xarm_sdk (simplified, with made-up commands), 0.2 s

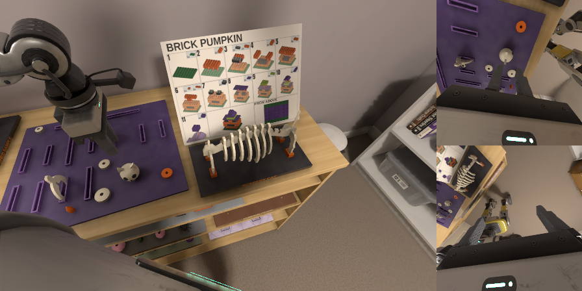R 316 -250 553, 0 0 -100, 0 -100 0, 110. L 292 322 167, 1 0 -100, -82 -57 -1, 28. Base. Head 17 53. Camera 111 21 506, 58 17 -80, 29 -96 0
right.set_servo_cartesian([316.1, -250.4, 553.3, -179.9, 0.0, 0.0])
right.set_gripper_position(850)
left.set_servo_cartesian([291.8, 322.2, 167.0, -179.7, -0.3, -55.1])
left.set_gripper_position(214)
base.move(0.0, 0.0, 0.0)
head.move(16.6, 53.1)

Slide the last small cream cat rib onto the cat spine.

right.set_servo_cartesian([316.1, -250.5, 553.3, -180.0, 0.0, 0.0])
left.set_servo_cartesian([265.5, 368.6, 162.9, -179.7, -0.1, -55.0])
